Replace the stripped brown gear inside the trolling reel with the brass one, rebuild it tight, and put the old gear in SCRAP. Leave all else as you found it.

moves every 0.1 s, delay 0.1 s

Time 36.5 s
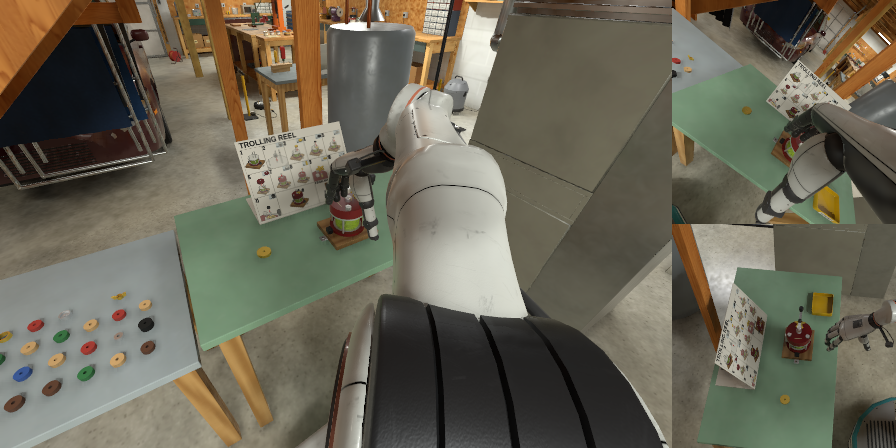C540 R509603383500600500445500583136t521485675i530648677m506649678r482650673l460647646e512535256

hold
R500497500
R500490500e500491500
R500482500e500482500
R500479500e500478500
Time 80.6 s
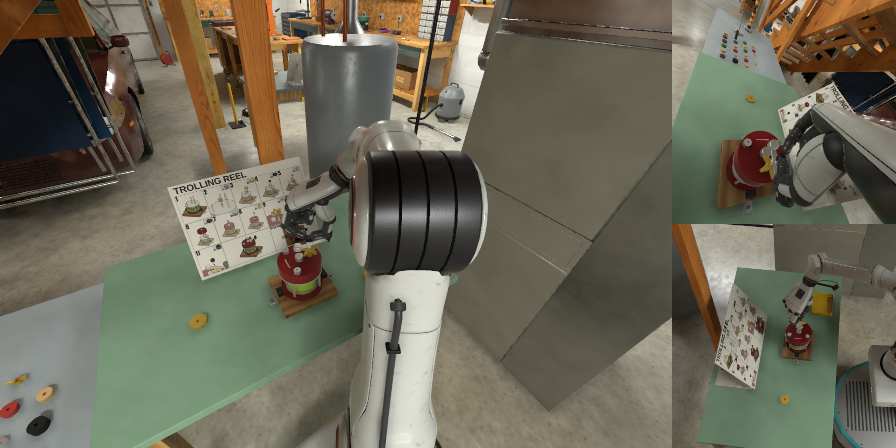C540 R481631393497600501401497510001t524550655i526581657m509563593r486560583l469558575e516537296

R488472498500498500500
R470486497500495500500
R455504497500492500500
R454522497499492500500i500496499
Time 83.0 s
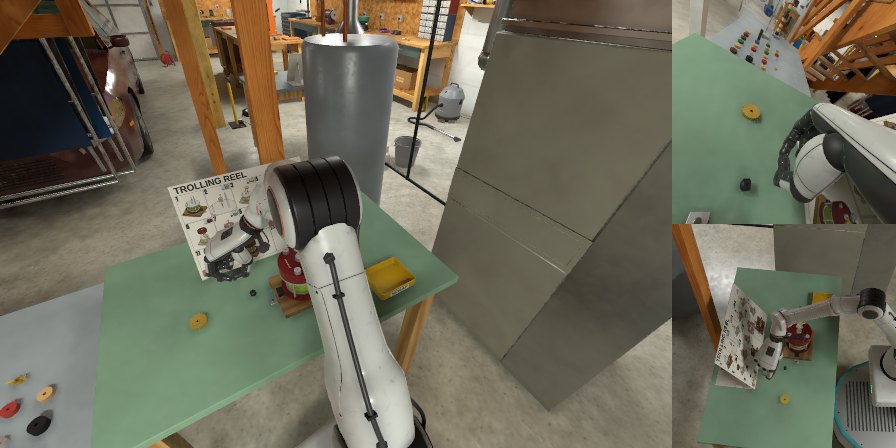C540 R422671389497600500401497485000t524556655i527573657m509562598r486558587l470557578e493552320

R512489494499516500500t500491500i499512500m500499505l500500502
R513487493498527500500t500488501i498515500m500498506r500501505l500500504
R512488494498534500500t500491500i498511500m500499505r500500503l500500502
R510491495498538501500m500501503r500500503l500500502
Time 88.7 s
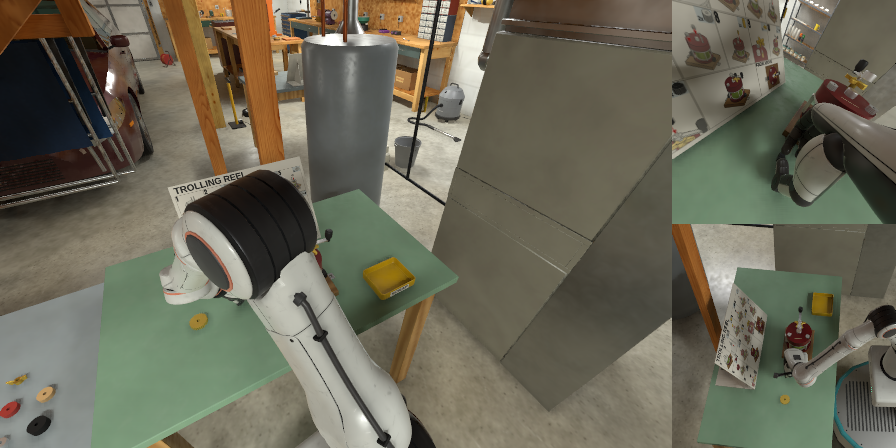C540 R438679382491598519578496562001t525549655i526580657m509562598r486557588l470557579e480546300

R501496500m500500496r500501496l500501497
R501490499m500500496r499501496l500501497
R500482500499500499500i501495498m500501496r499501496l500501497
R497478502495497496500
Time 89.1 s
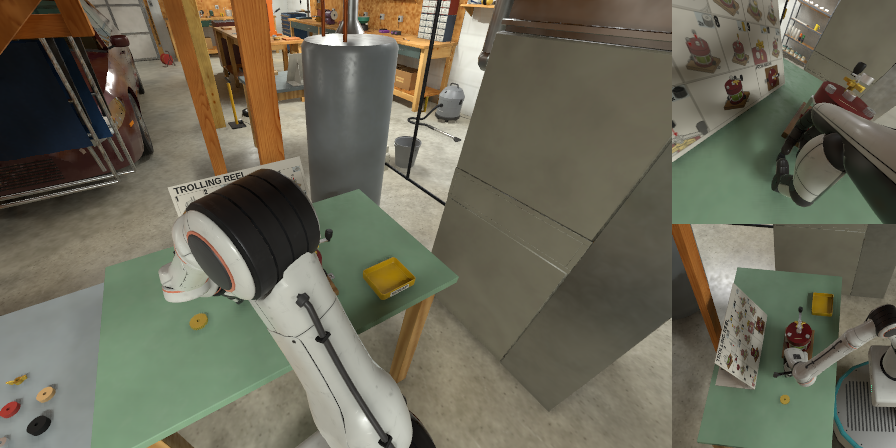C540 R438677382490598519578496562000t524549655i526580657m509562593r486558583l470558575e481545299

R493478504491494492500m500502498r500502498l500501498
R488484506486490487500t501505498l500501499
R485492507482488483500m500501499r500502499
R483499508482487480500r499502499
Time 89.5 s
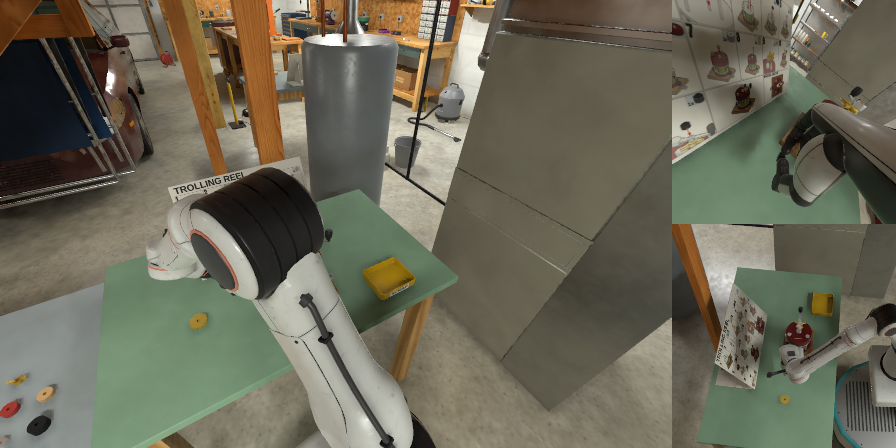C540 R435669383502600505571495570001t524550655i526581657m509564590r486559580l469559572e480546300

R481501509482485477500
R481502508483485476500
R480503507484484474500
R480504506486484473500
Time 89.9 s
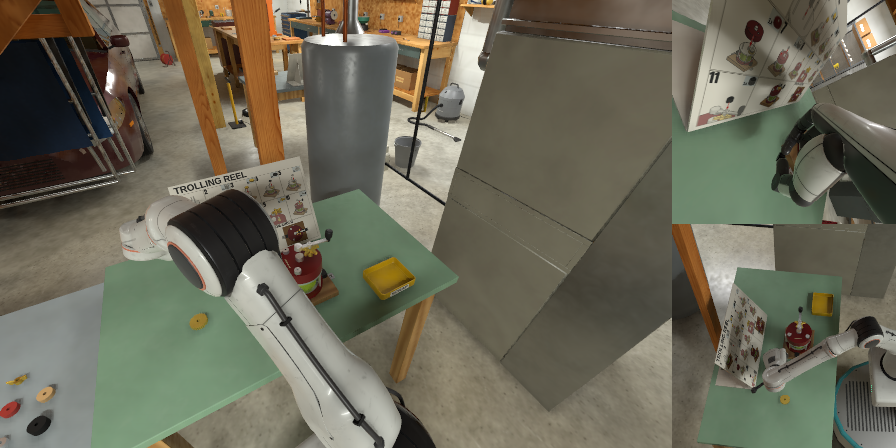C540 R429668385537591482553495585001t525549655i526581657m509564589r485561579l469560572e465560310

R480506506487485473500
R484514505490487476500
R488521503493489480500
R494520501497494488500
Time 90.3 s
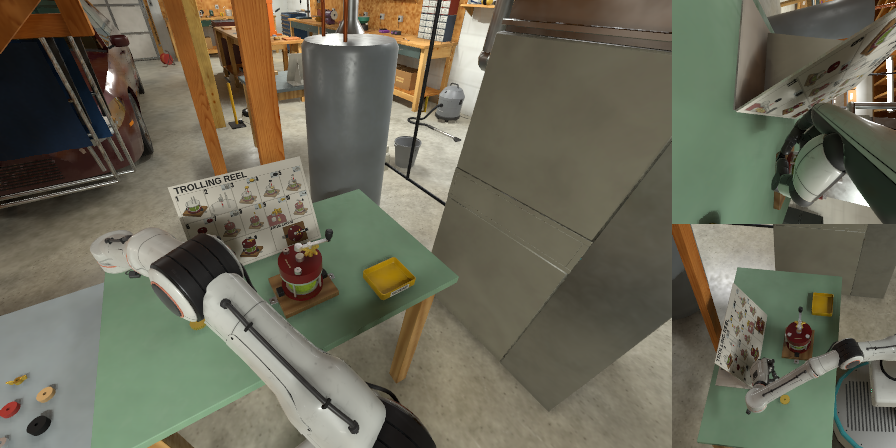C540 R423670388573565479531496595001t525549655i526580657m509564589r485561579l469560572e449584316

R499516500
R502511501
R502507500
R501503500
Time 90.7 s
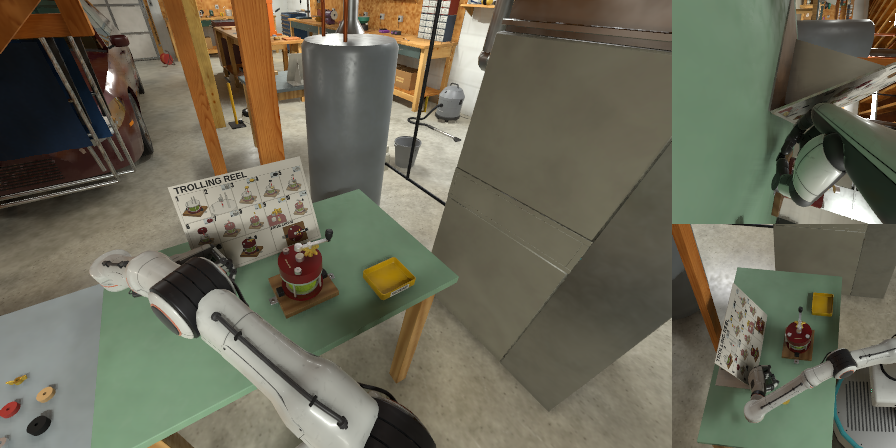C540 R421677388580556481526496597001t525549655i526580657m509564589r485561579l469560572e444595317

R501501500500499501500
hold
hold
hold
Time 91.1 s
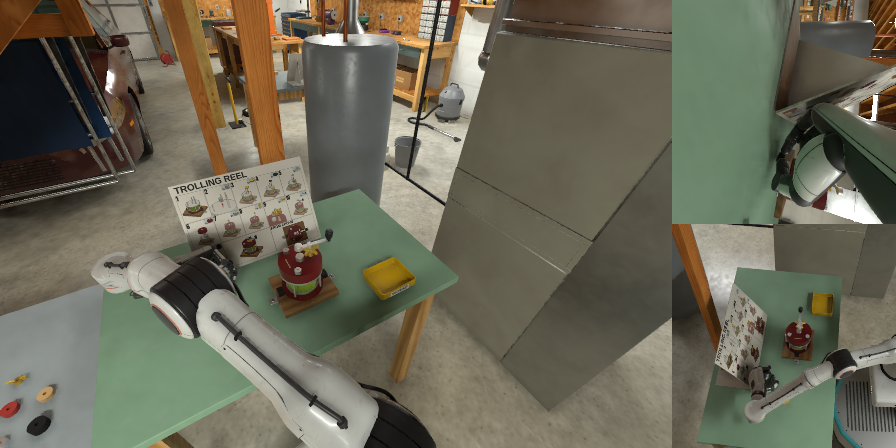C540 R421678388580557481525496597001t525549655i526580657m509564589r485561579l469560572e444595317

hold
hold
R502498500
hold
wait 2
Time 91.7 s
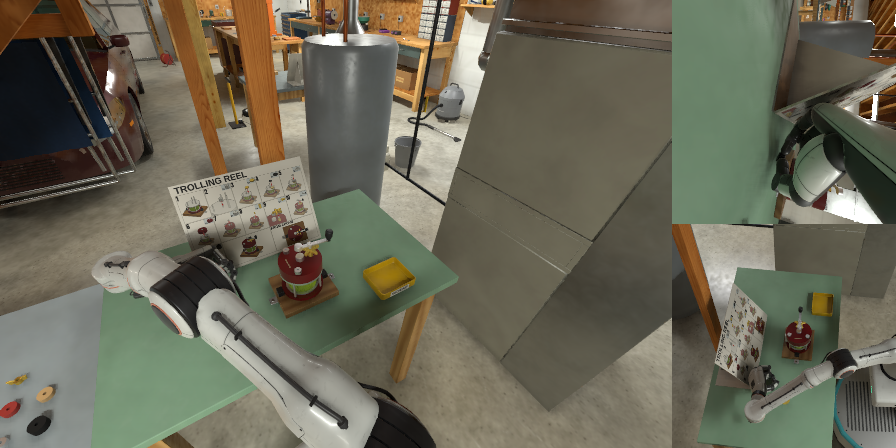C540 R422678388580557482525496597001t525549655i526580657m509564589r485561579l469560572e445594317

R501500500t500503499i500497498
Rt499500500i500499500
Rt500499500i500501500
R501498500t500498500i500502500
Rt501497500i500503500
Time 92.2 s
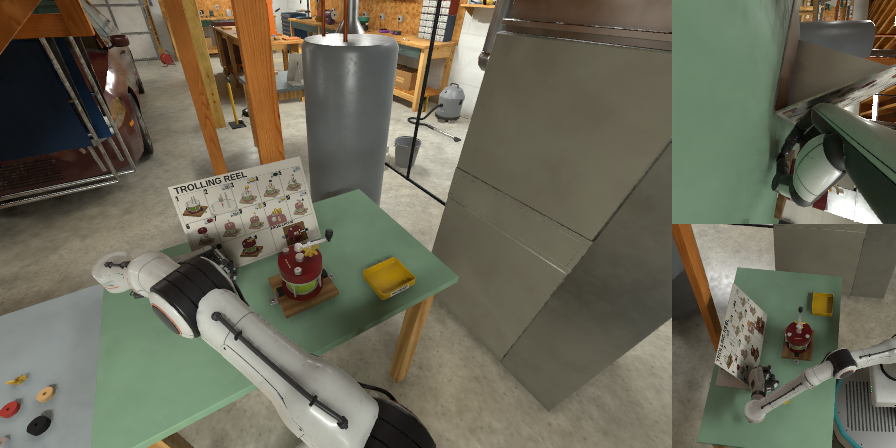C540 R421678388580557482525496597002t524549655i526581657m509564589r485561579l469560572e445594317

Rt500493500i499508500m500498507r500499502l500500503
Rt500493500i499509500m500497510r500497509l501497507
Rt500496499i499507499m500498511r500498506l501496509
Rt500499500m500500508l501498504
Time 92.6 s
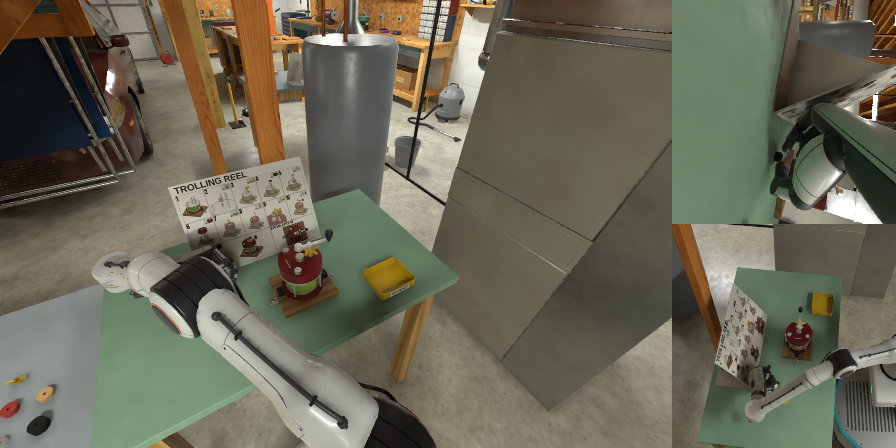C540 R421678389580557482525496597011t524542655i525589657m509562596r486559583l469559576e445594317

Rm500501506r501498505l500500502
Rl501500502
hold
Rr500500503l501500502
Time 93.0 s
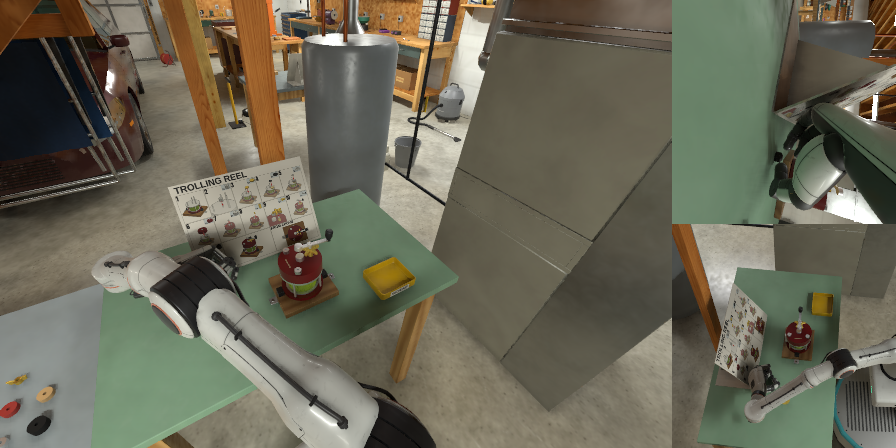C540 R421678389580557482525496597014t524541655i525592656m509562605r486556590l469556581e445594317

R501494500l500500502
R501489499r499501502
R502482499l500499501
R502479500
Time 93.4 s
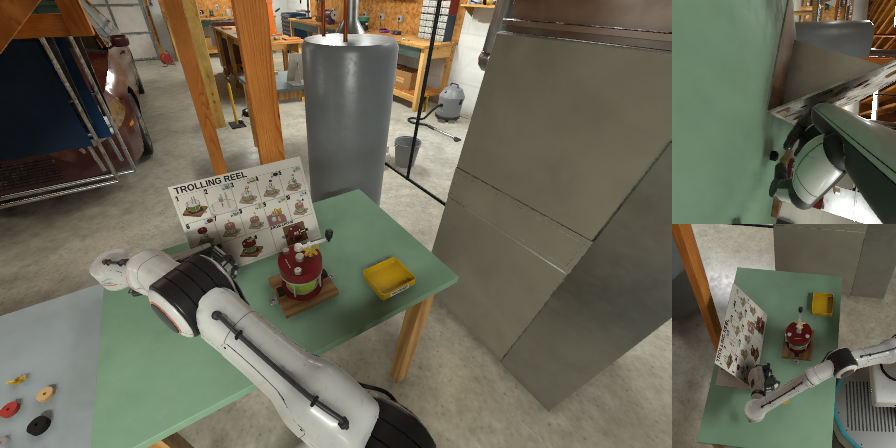C540 R421675388580557482525496597014t524541655i525592656m509562605r486557594l469556584e445593316

R501482500
R501487500
R501493499
hold
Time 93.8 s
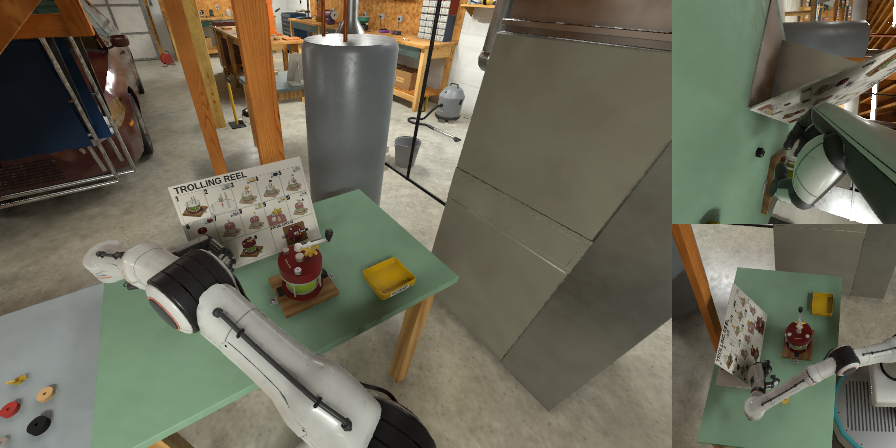C540 R421668389580557482525496597014t524541655i525592656m509562605r486557594l469555584e446589316

hold
hold
R502499500t500499501i500502503m499500502
Rt500491511i498513514m499501517
Rt499470521i502533521m498515545
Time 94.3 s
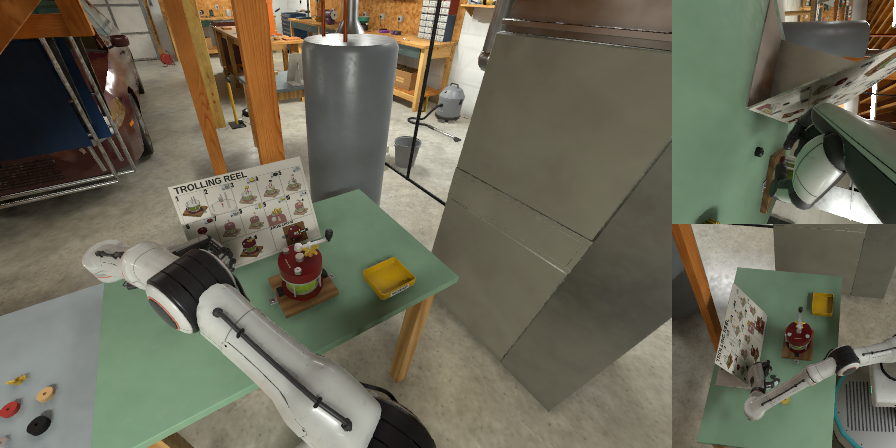C540 R421668388580557482525496597016t524540656i524594659m509562607r486557594l469555584e446589316

R501499500t500459519i507546515m498555564
Rt500459508i506536505m500582550
Rt498475500i507519499m502566522
Rt498488498i504507499m502531502
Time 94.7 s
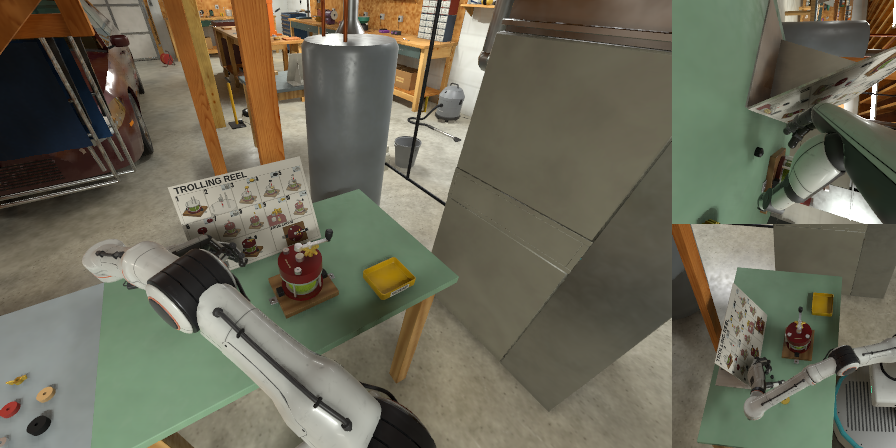C540 R421668388580557482525496597123t524493677i530645678m507630678r486557594l469555584e446589316

Rt498494498m501510499
hold
hold
hold
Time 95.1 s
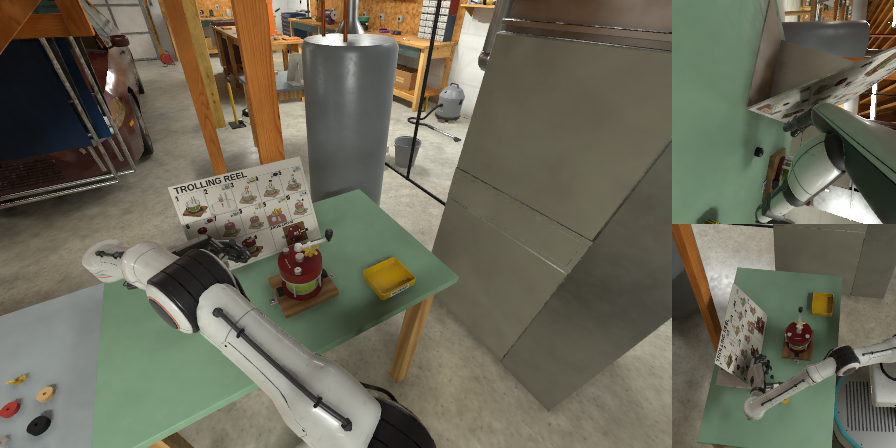C540 R421668388580557482525496597136t522484675i533648677m509649678r486557594l469555584e446589316

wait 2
R508493501t500510502i501496501m500496500
R515486502t500515502i501491501m500491500
R524477503t500516501i500489500m500487500
R530471504t500511500m500487500
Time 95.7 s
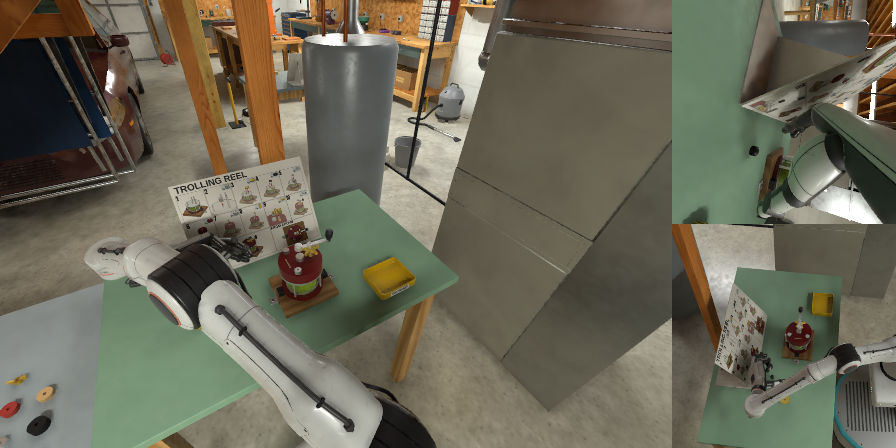C540 R424665389580557482525496597128t522493677i534642679m509645678r486557594l469555584e448585315

R534466505501498501500t499511500i500492499m500488500
R535465505501496502500t499513500i500489500m500488500
R533467503501492504500t500513500i500488500m500488500
R530470502502488506500t500510500i500488500m500488500
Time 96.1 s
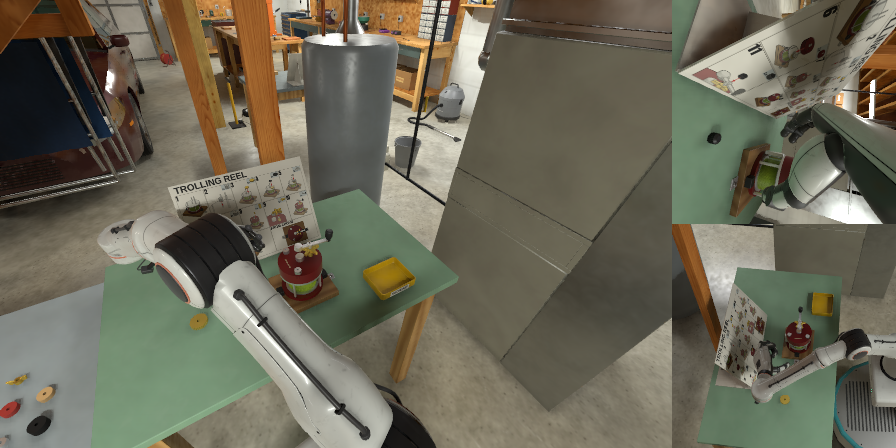C540 R438652391580559485522496597097t521510677i534628678m509628678r486557594l469555584e459567312

R528472501502485508500t500509500i500489500m500488500
R525475500501484509500t500508500i500488500m500488500
R524477500501483509500t500508500i500488500m500488500
R524477500501482510500t500509500i500488500m500488500
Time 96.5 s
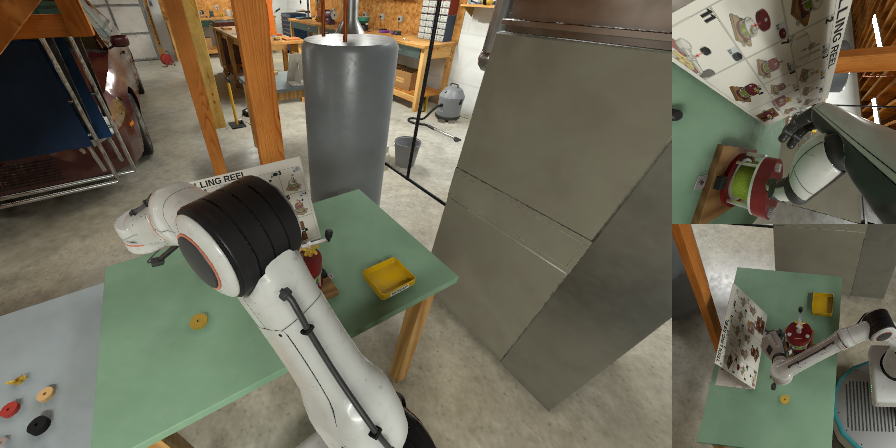C540 R449640393574567502501496600068t521523677i533613678m508611678r486557594l469555584e478548301

R524478500500481511500t500509500i500488500m500488500
R523479500499481511500t500510500i500489500m500490500
R524480500497480512500t500508500i500494500m500495500
R526481501496479513500t500504500i500497500m500498500
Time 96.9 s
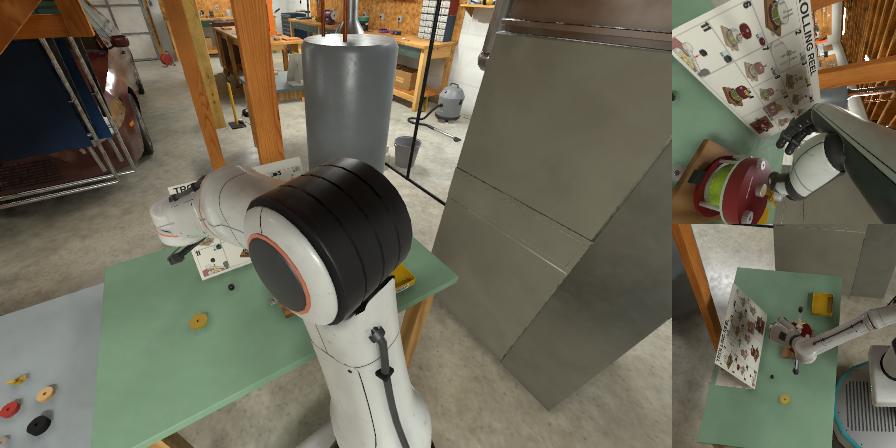C540 R458632395560577521473494596041t521534677i534597678m508596678r486557594l469555584e501536285

R523485501496481512500i500498500m500499500
R520489501497483510500i500499500
R516492502497486508500t500501500
R514494503497489506500
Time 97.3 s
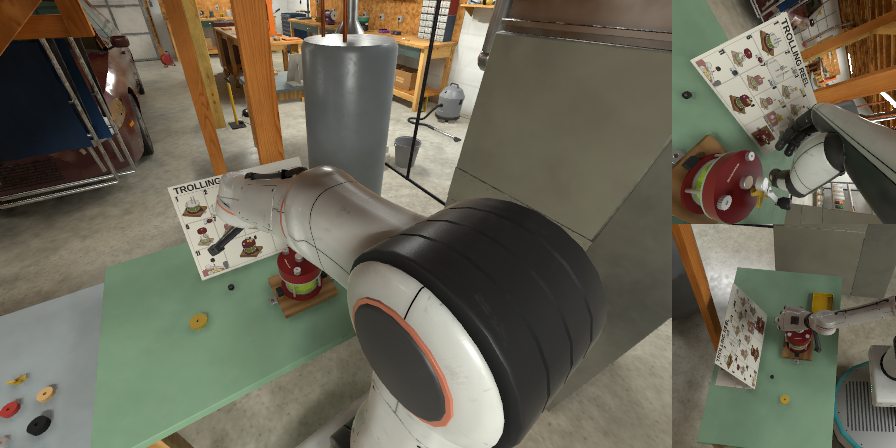C540 R466626395538587531447493584034t521538677i534593678m508594678r486557594l469555584e518534268

R511497502497491505500
R509498502498492504500
R508499502498493504500
R508499502497494503500
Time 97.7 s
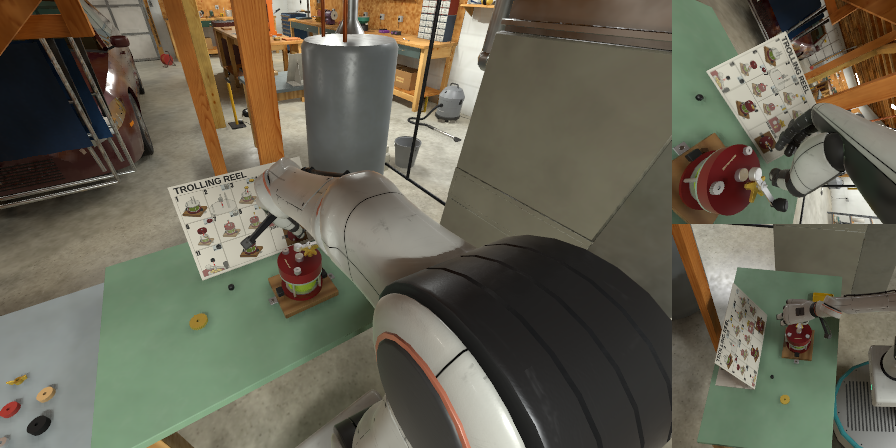C540 R471624396527591533435492576033t521539677i534593678m508593678r486557594l469555584e519534263

R509499501497494503500
R508499501497493503500
R508499501497493504500
R508499502497492504500
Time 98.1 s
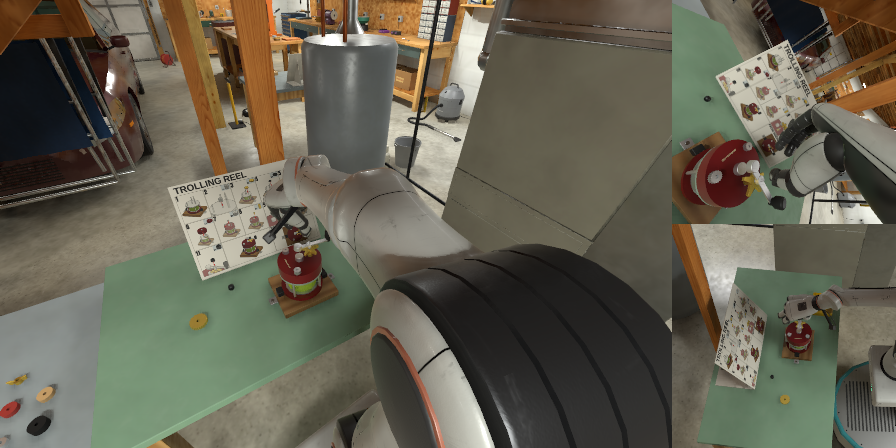C540 R474624397520593532428492569033t521539677i534594678m508593678r486557594l469555584e518534263

R510500502496490504500
R512500502495489504500
R515500504494486505500
R518499505492482506500
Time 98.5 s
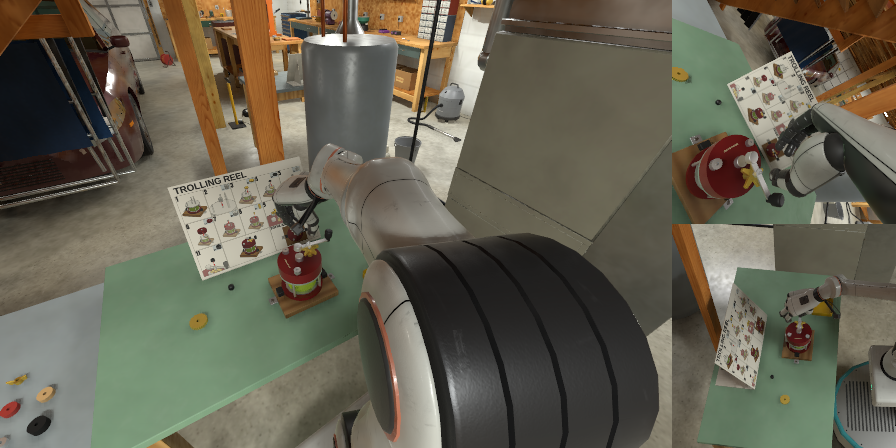C540 R478624398510595528419491559033t521539677i534594678m508593678r486557594l469555584e516534266

R522500506489479506500
R523500506488478505500
R524500507487476505500
R525501507486476504500
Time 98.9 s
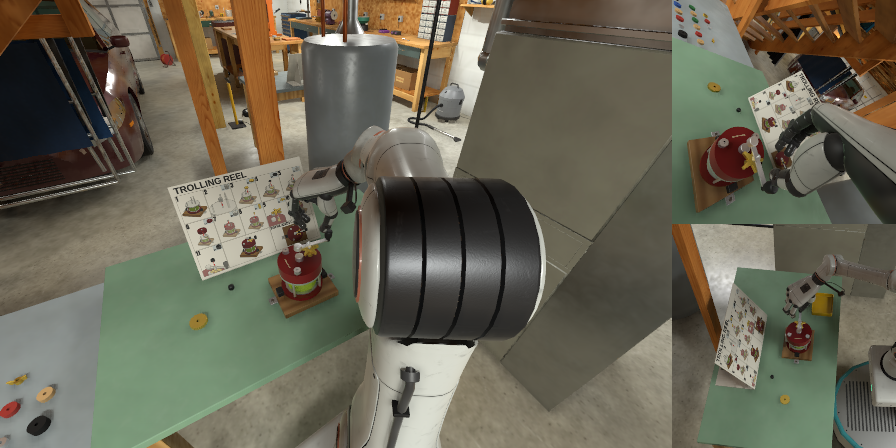C540 R486624399495598516406490533033t521539677i534594678m508593678r486557594l469555584e516535283

R522502506486479502500
R516502505488484501500
R509501502492490500500
R504501500
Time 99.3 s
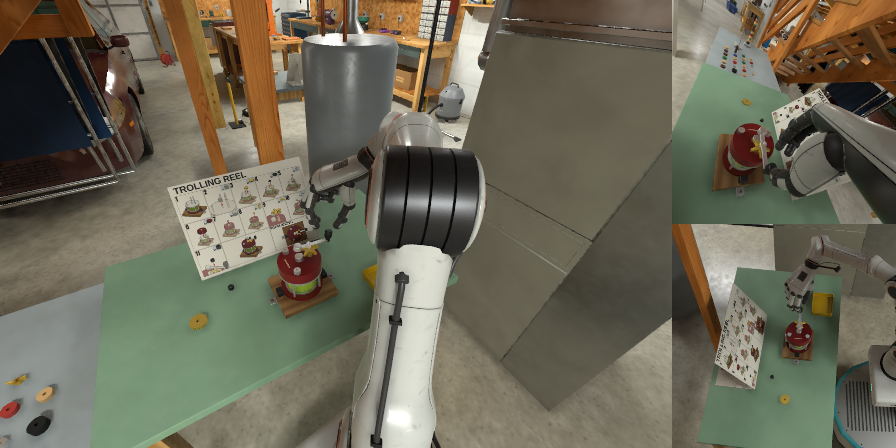C540 R495624401487599497401487503033t521539677i534594678m508593678r486557594l469555584e520541307

hold
R500500498499500499500
R500500498
R500504498
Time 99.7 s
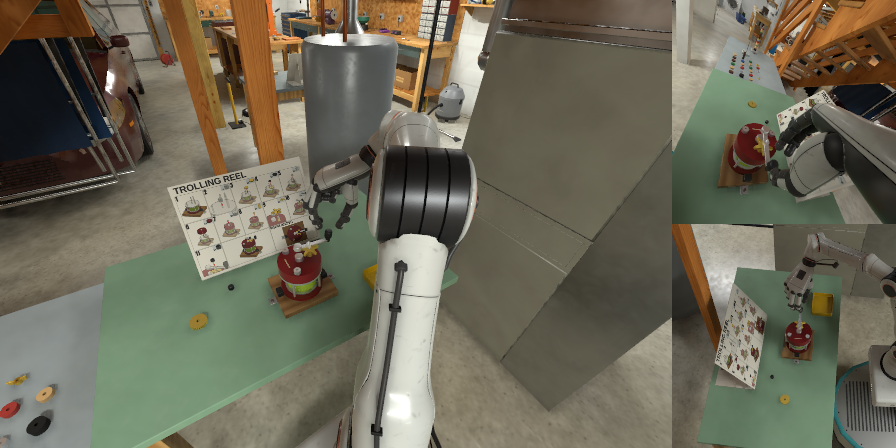C540 R496625401488599493401488500033t521539677i534594678m508593678r486557594l469555584e521543310

R499509498499500499500
R499514498
R500515499
R500513499
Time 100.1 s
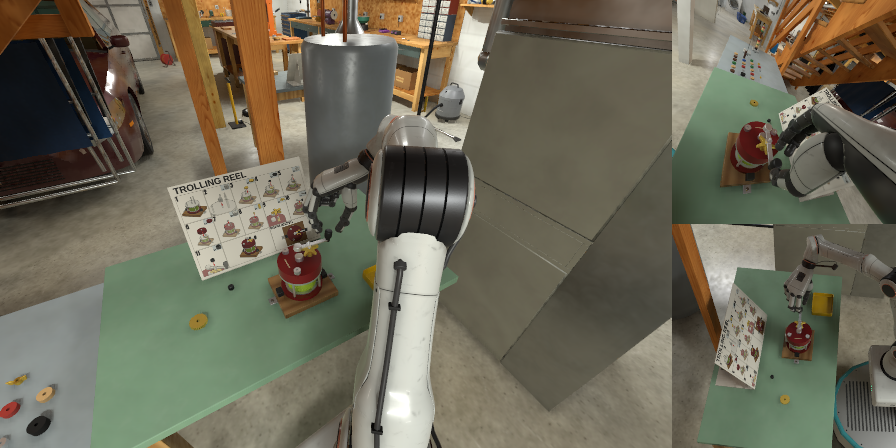C540 R495629401489599492401489500033t521539677i534594678m508593678r486557594l469555584e521543311

R500509499t500502500i500498500m500499500
R500506499t500506500i500494500m500495500
R500502499
R500500499t500506500i500494500m500495500
